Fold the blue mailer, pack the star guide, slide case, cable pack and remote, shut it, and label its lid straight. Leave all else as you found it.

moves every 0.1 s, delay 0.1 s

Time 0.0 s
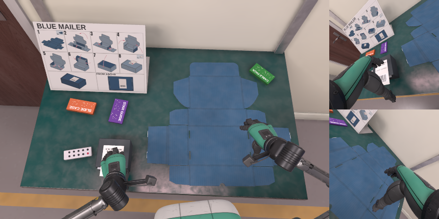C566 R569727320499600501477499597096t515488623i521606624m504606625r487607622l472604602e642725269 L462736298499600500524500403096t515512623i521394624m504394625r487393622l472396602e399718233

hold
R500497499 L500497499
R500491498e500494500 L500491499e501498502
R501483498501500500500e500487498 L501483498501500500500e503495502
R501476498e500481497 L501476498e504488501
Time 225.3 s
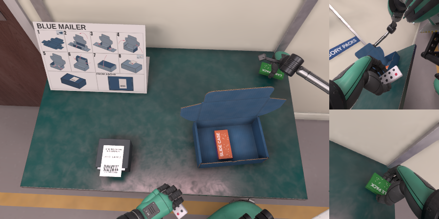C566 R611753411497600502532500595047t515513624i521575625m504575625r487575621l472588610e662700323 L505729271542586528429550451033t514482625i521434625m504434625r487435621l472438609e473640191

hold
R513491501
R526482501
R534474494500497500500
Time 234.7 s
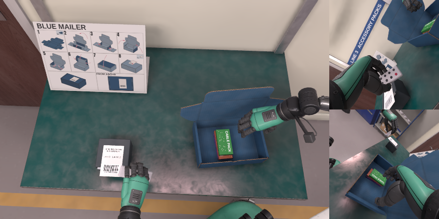C566 R575729330500600500401500488070t515504625i521589626m504589625r487589621l473592608e679683313 L475731294481577560465552422033t515482625i521434625m504435625r487435621l472438609e470682165

L487507509492491502500e499531510
L492506517491492502500e498541519
L503507523490496502500e497542529
L516507526489501502500e496539536
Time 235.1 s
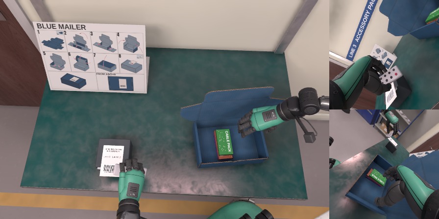C566 R575728330500600500401500488070t515504625i521589626m504589625r487589621l473592608e679682313 L471732297473582551472544415033t515482625i521434625m504435625r487435621l472438609e470693169

L527502527490505503500e496530540
L534500524491509503500e497522541
L536497521492511502500e497513537
L533496516493512502500e497507532
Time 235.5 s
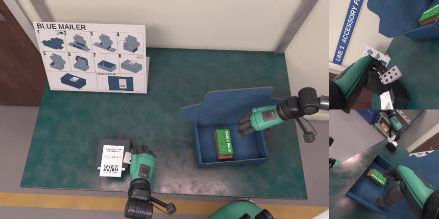C566 R575728330500600500401500488070t515504625i521589626m504589625r487589621l473592608e679682313 L480734307472587541465530411033t515482625i521434625m504435625r487435621l472438609e469707184

L527495512495510502500e498504525
L518497507497507501500e499502516
L508498503
hold
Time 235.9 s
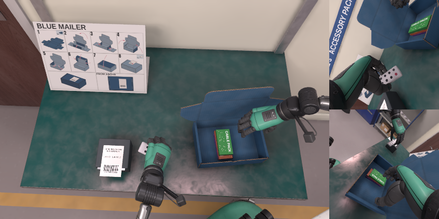C566 R575728330500600500401500488070t515504625i521589626m504589625r487589621l473592608e679682313 L491733313475589537453523415033t515482625i521434625m504435625r487435621l472438609e468709195

hold
hold
hold
L500499500
hold
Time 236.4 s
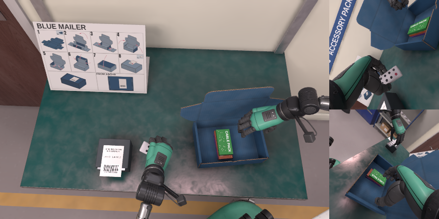C566 R575728330500600500401500488070t515504625i521589626m504589625r487589621l473592608e679682313 L492733313476590537452523415033t515482625i521434625m504435625r487435621l472438609e468709195

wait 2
B499501498
B496504490
B491510477
B485516461
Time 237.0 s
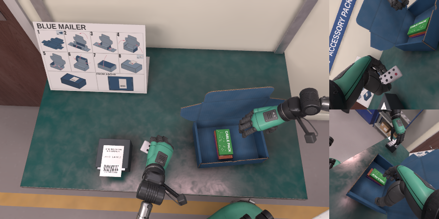C566 R577729330500600500401500490070t515504625i521589626m504589625r487589621l473592608e680682311 L493733314477590538451522416033t515482625i521434625m504435625r487435621l472438609e467709196

B479523447
B475527436
B472531428
B471533424
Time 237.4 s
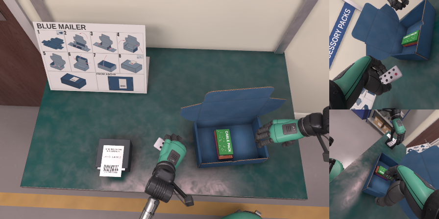C566 R591728317500600500400500505070t515504625i521589626m504589625r487589621l473592608e689682287 L505732314483590541438523425033t515482625i521434625m504435625r487435621l472438609e462709202

L499500500 B471534422
B472533424
B473531428
B476527437
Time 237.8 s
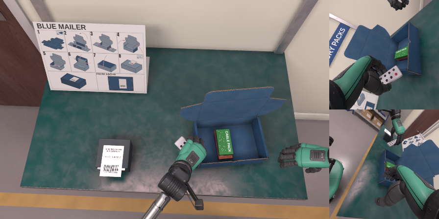C566 R606728297500600500404500527070t515504625i521589626m504589625r487589621l473592608e696682247 L522732313492590544423523440033t515482625i521434625m504435625r487435621l472438609e456709212

B480522449
B485516463
B491509477
hold
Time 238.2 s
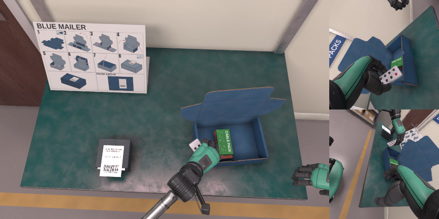C566 R613728283500600500408500540070t515504625i521589626m504589625r487589621l473592608e695682218 L532732309498589545416523451033t515482625i521434625m504435625r487435621l472438609e453709220

hold
hold
R500500500
hold
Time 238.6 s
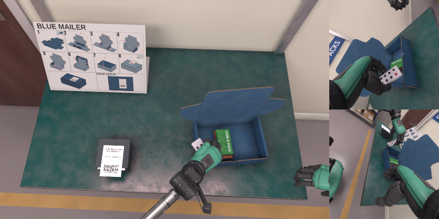C566 R614728283500600500408500540070t515504625i521589626m504589625r487589621l473592608e695682215 L533733310498590544416522451033t515482625i521434625m504435625r487435621l472438609e453709221

hold
hold
Lt498480496i500510497m501506498r500504498
hold
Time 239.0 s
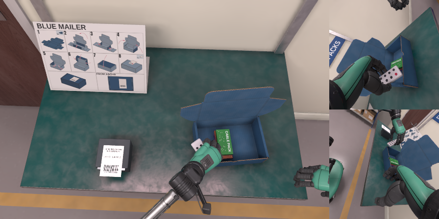C566 R614728282500600500408500540070t515504625i521589626m504589625r487589621l473592608e695682215 L533733310498590544416523451033t515482625i521434625m504435625r487435621l472438609e453709221

hold
L510501511492507501500r500503499
L521502522484515503500
L530501530480520503500
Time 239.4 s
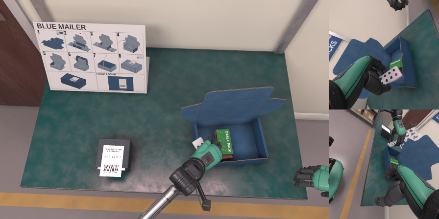C566 R614728282500600500408500540070t515504625i521589626m504589625r487589621l473592608e695682215 L535733312500592538413518455033t514482625i521435625m505435625r487435621l472438609e454709223

L531503530479521503500
L529505528479521503500
L526510525480520503500
L522520521486514503500
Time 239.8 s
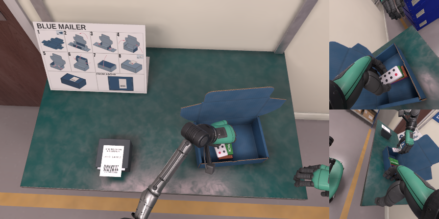C566 R614728283500600500408500540070t515504625i521589626m504589625r487589621l473592608e695682215 L548736322502600508402504480033t513482625i521435625m505435625r487435621l472438609e474707247

L519529517492508502500t501480497
L513534512497503501500
L508532507
L504526503
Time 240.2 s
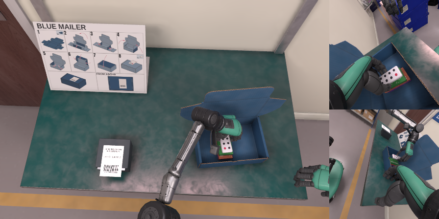C566 R614728283500600500408500540070t515504625i521589626m504589625r487589621l473592608e695682215 L555746328501600496400500491033t514482625i521435625m505435625r487435621l472438609e493705257

L502519501t500485497i500507498m500504498r500502499
L501510501t500495499i500502499m500502499r500501500
L500504500500500500500t500501500i500499500m500499500r500499500
Lt500501500i500499500r500498500l500498500
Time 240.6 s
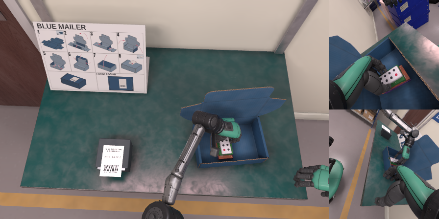C566 R614728282500600500408500540070t515504625i521589626m504589625r487589621l473592608e695682215 L556754328500600497400500491034t514484625i521434625m505434625r487435621l472438609e495707256

Lt500501500i500498500m500498500r500498500l500497500
Lt500502500i500497500m500497500r500497500l500496500
Lt500504499i500493500m500492500r500493500l500493500
Lt501507499i500488500m500487500r500488500l499483500
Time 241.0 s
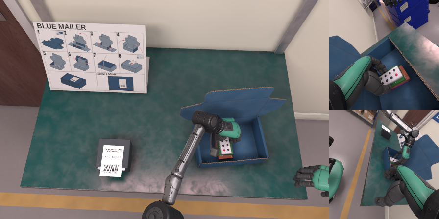C566 R614728282500600500408500540070t515504625i521589626m504589625r487589621l473592608e695682215 L556754328501600497400500491039t514486625i521431625m505432625r487432621l472434609e495707256

Lt501504499i500488500m500488500r501487500l500486500
Lt501501500l501489500
Lt501498500m499497500l501494500
hold
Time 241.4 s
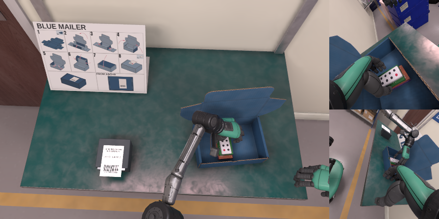C566 R614728282500600500408500540070t515504625i521589626m504589625r487589621l473592608e695682215 L556754328501600497400500491056t515490624i521419625m505419625r487418621l473418610e495707256

L499498500
L498488499
L496477499
L495469498
L495467497e491487502
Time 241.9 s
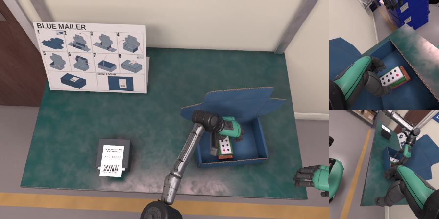C566 R614728283500600500408500540070t515504625i521589626m504589625r487589621l473592608e695682215 L555750328500600497400500491055t515488624i521418625m504418625r488418621l473415610e494706257

L495471497e492487502
L496477498e494490502
L498487499
hold
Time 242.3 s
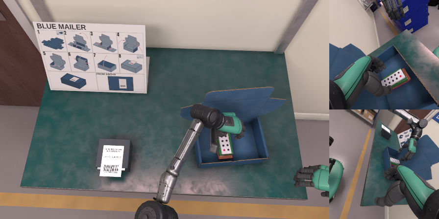C566 R614728282500600500408500540070t515504625i521589626m504589625r487589621l473592608e695682215 L553739327500600497400500491055t515488624i521418625m504418625r488418621l473415610e491702257

hold
hold
hold
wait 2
Re499506499
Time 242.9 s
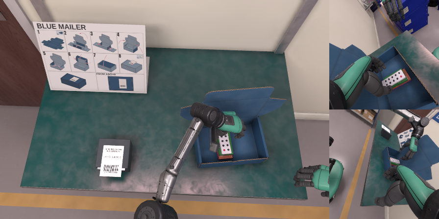C566 R614728282500600500408500540070t515504625i521589626m504589625r487589621l473592608e695682215 L553737327500600497400500491055t515488624i521418625m504418625r488418621l473415610e491701257

hold
Re499510500
Re500511499
Re499513500
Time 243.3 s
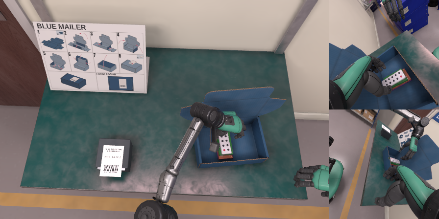C566 R614728283500600500408500540070t515504625i521589626m504589625r487589621l473592608e695684215 L553737327500600497400500491055t515488624i521418625m504418625r488418621l473415610e491701257

Re498513501
Re497518501
Re496524500
Re493531501
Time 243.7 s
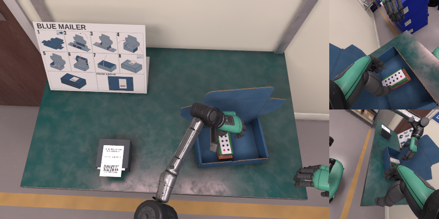C566 R614728283500600500408500540070t515504625i521589626m504589625r487589621l473592608e694690215 L553737327500600497400500491055t515488624i521418625m504418625r488418621l473415610e491701257

Re490537501
Re486542502
Re484539502
hold
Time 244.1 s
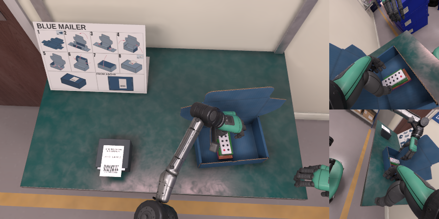C566 R614728283500600500408500540070t515504625i521589626m504589625r487589621l473592608e690704215 L553737327500600497400500491055t515488624i521418625m504418625r488418621l473415610e491701257

hold
hold
hold
R497492512498506505500t500502500i500498500m500498500r500497500l500498501 L490493489497490493500t500496500i500502500m500502500r500502501
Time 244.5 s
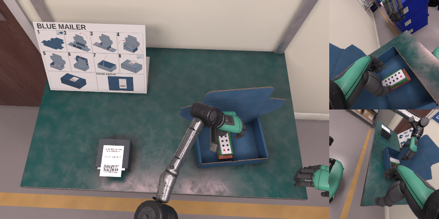C566 R614728282500600500408500540070t515504625i521589626m504589625r487589621l473592608e688710216 L553737327500600497400500491055t515488624i521418625m504418625r488418621l473415610e491701257

R493483526496512510500t500507500i500493500m500492500r500492500l500492501 L479486479494480486500t500494500i500505500m500505500r500505501l500503500
R489475539495517515500t500511500i500489500m500488500r500487500l500488501 L470482473492474483500t500494500r500505500
R487471545495520518500t500511500i500489500m500488500r500489500l500489500 L469481474492473482500t500496500i500505500m500505500r500505500l500503500
R487469548494523520500t500509500i500495500m500495500r500495500l500497499 L469480475492473482500i500501500m500501500r500503500l500505500
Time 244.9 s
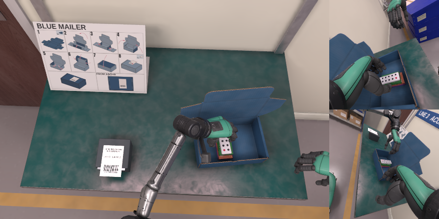C566 R610721294484599496417489555053t515512625i521580626m504580625r487579621l473581610e684712222 L545732320519598492408515464045t515483624i521423625m504423625r488422622l473418610e477707248

R487468550494523520500t500503500i500496500m500497500r500497500l500497500 L469481477492473482500t500493500i500503500m500502500
R487468550494524520500t500503500 L469482481492474482500t500501500i499500500m500501500r500501500l500502500
R486468550494524520500i500497500m500498500 L468484486492474481500t500495500i500504500m500503500l500501500
R486468550494524520500t500509498i500494499m500496499 L468486494492473481500t500502500i500501500m500501500
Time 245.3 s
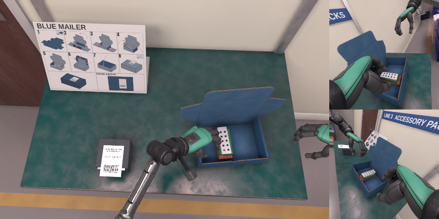C566 R604707314456590497445476580042t515518625i521575626m504575625r487575621l473577609e676716234 L534724312545589495434530431040t515480624i521425625m504425625r488425622l473422610e459711229

R485468550494524520500t500501500i500499500m500499500 L469489502492473482500
R486469549494524520500i500501500 L470492511492474482500i500499500
R486470548494524520500m500502500 L470495518492474482500
R486472545494523519500m500501500 L471497524492473482500
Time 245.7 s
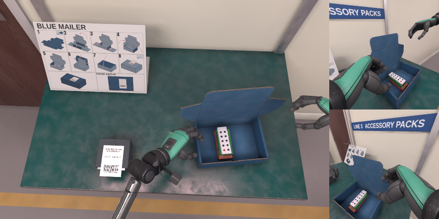C566 R598694334433574507480474594038t515520624i521574625m504573625r487575621l473577610e666716245 L522719314566574507474532409040t515481624i521426625m504426625r488425622l473423610e450709214

R487474541495521517500 L471498527492473483500
R489479533497517514500 L472498528493473483500
R492484525498513511500 L472498528493473482500
R496491514499508506500 L474498528493473482500
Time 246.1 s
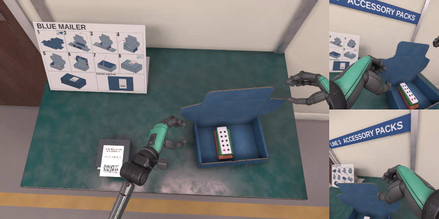C566 R592683350421558521510479597040t515520625i521574625m504574625r487575621l473577610e656714254 L511718326576559528517523404040t515481624i521426625m504426625r488425622l473423610e448707211

L475498528492474482500
L478498526493475484500
R501500499500500500500 L480499523493478486500
L488500515496485491500
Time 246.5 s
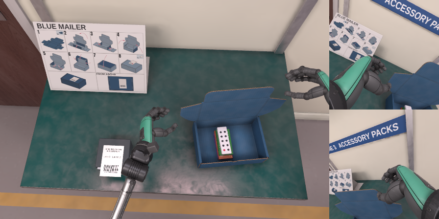C566 R591682352421556524516481597040t515520625i521574625m504574625r487575621l473577610e654714255 L500716338574545550553505415040t515481624i521426625m504426625r488425622l473423610e451712213

hold
hold
hold
hold
hold
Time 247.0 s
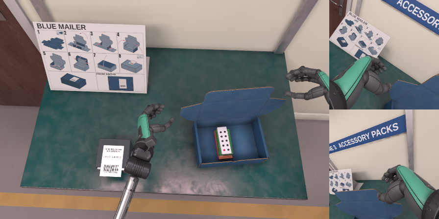C566 R592682352420556524516481597040t515520625i521574625m504574625r487575621l473577610e654714255 L498716341572542555561500421040t515481624i521426625m504426625r488425622l473423610e455716215

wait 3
R493505500t500506500i500494500m500495500r500495500l500496500 L508500502t500495500i500505500m500506500r500506500l500503500
R485510499t500512500i500489500m500489500r500489500l500490500 L517501504t500489500i500511500m500511500r500511500l500509500
R479515499t500505499i500498500m500499500r500494500l500494500 L523502506t500489500i500511500m500511500r500511500l500510500
R478516499499500500500t501516496i500492498m500496499r500494500l500493500 L525502506500501500500t500493498i500503499m500502499r500505500
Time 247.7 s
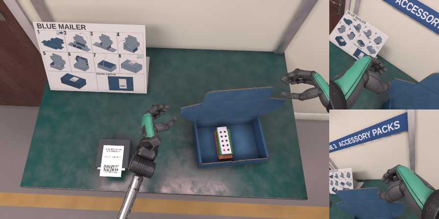C566 R588685352421556524516481597026t515527625i521567626m504568625r487568621l473571610e653715255 L502717342572542555561500421026t515474624i521433625m504433625r488432622l473428610e457718217

R478516498t500502500i500496500m500497500l500498500 L524502506t500501500i500501500m500502500r500502500l500501499
R479514498t500506499i500495499m500497499r500496500l500496500 L522502505t499500500r500501500l500503499
R483511499500501500500t501514495i500491497m500494498 L519502505t501489498i500507499m500505499e509505510
R486509499t499499501i500498500m500497500r500496500l500495500 L515501504t500501501i500501500m500502500r500503500l500502500
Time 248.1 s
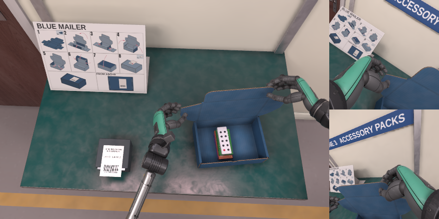C566 R579691352421556523516482597016t516534623i521562625m504565625r487564621l473566610e649718255 L512718344572542555560500420020t515471624i521435625m504436625r488436622l473433609e462722221

R492506499t499498502r500496500l500494500 L509500502t500498501i500504500m501500500r500505500l500504500
Rt499488503i500502502m500498501r500495500l500494500 Lt499500502i500502501m500499501r500506500l500504500
Rt500493501i500498501m500496501r500495500l500494500 Lr500501500l500504500
Ri500496500r500495500l500494500 Lt500495500i500504500l500504500
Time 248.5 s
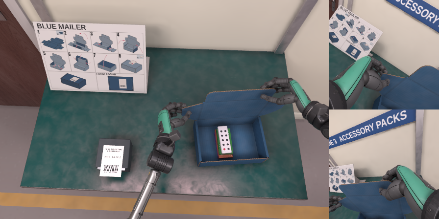C566 R576693352421556524516482597014t515533624i521561625m504562625r487559621l473560610e647719255 L514718345572542555561500420014t515467625i521440625m504436625r487440622l472438609e464723224

Ri500495500m500496500r500495500l500494500 Lt500494500i500505500l500504500
Ri500495500m500494500r500495500 Lt500494500i500505500l500504500
Ri500495500r500496500 Lt500494500i500506500l500504500
Ri500495500m500495500 Lt500495498i500503499m500502499r500502499l500502500
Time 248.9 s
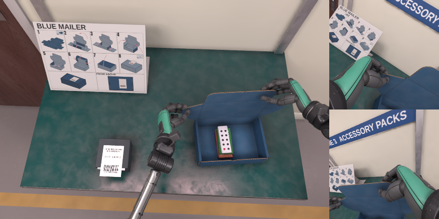C566 R576693352421556524516482597011t515529624i521555626m504556626r487553622l472554610e647719255 L514718345572542555561500420006t515461625i521444626m504436626r487439622l472443609e464723224

Rt501508499i500496499m500498499 Lt502484493i499509496m500505498r500503499
Rt502522494i499490496m500495498 Lt503473486i498515492m501509496r500504498
Rt500505500i500499500m500498500 Lt504469483i498518491m501509497r501505498
Rt500505499i500498500m500499500r500499499l500498499 Li499519491
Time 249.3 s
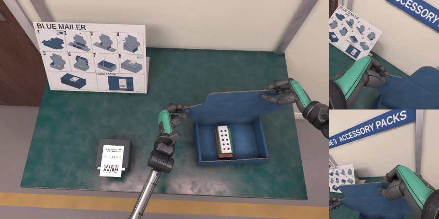C566 R576693352421556524516482597000t516536624i521550624m504551624r487551622l472554610e647719255 L515718345572542555560500420000t515457623i520445625m504439624r487440621l472444609e464723224

Rt501516494i499490496m501496498r501496498l501497499 Lr501504499
Rt503529486i498484491m501493495r501495498
Rt504531485i498484492m501493496l501497499 L500500500t505472485m500507497
R500499499501501500500t504531485i498483492m500492497
R500500496509504501500m500492497 L500500498
